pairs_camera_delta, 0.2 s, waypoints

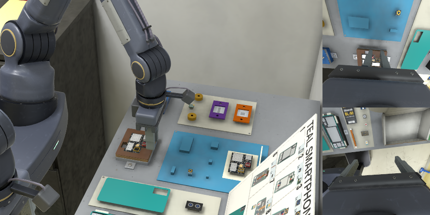R -232 215 791, 0 80 61, -28 58 -76, 110. L -22 82 1267, 0 80 60, -25 59 -77, 22. Base. Camera 879, 0 -80 -60

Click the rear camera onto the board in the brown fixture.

R: position x=+0 y=+1 z=+0 | L: position x=+68 y=+33 z=-43 rotation rx=-0.1 ry=+0.0 rz=+0.1 | base forward=+1 left=-1 turn_left=-0.1
